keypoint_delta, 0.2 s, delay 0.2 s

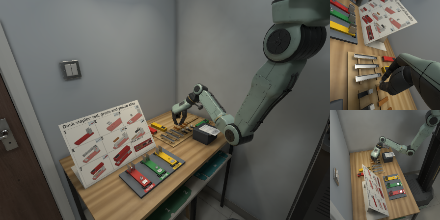R 78 523 964, -2 98 18, -100 -2 0, 0, tips 19 43 149, 22 69 151, 8 53 79, -13 51 71. Base. Camera 1383, -1 41 91, 100 2 0

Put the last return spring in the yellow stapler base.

R480499395488501503482500486t501506498i501493498m500500500r500500500 B500500500
